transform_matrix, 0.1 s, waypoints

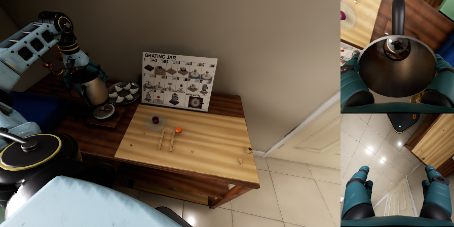R 365 -297 481, 0 0 -100, 48 88 0, 112, tips 19 -66 131, 19 66 131, -19 66 131, -19 -66 131. L 344 627 257, 0 0 -100, -74 67 0, 112, tips 19 74 124, 19 -74 124, -19 -75 124, -19 75 124. Base. Head 33 49. Camera 118 44 617, 55 36 -75, 54 -84 0
right matrix: -0.877 0.481 0.003 0.365 0.481 0.877 -0.003 -0.297 -0.004 -0.001 -1.000 0.481; gripper: 0.112; thumb: 0.019 -0.066 0.131; index: 0.019 0.066 0.131; middle: -0.019 0.066 0.131; ring: -0.019 -0.066 0.131
left matrix: -0.674 -0.739 0.001 0.344 -0.739 0.674 -0.003 0.627 0.001 -0.002 -1.000 0.257; gripper: 0.112; thumb: 0.019 0.074 0.124; index: 0.019 -0.074 0.124; middle: -0.019 -0.075 0.124; ring: -0.019 0.075 0.124
base: 0.000 0.000 0.000
head: 0.573 0.851

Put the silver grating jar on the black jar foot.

right matrix: -0.877 0.481 -0.003 0.365 0.481 0.877 0.001 -0.298 0.003 0.000 -1.000 0.481
left matrix: -0.675 -0.738 -0.001 0.344 -0.738 0.675 -0.004 0.626 0.004 -0.003 -1.000 0.259; thumb: 0.019 0.055 0.131; index: 0.020 -0.043 0.134; middle: -0.018 -0.040 0.133; ring: -0.018 0.034 0.134
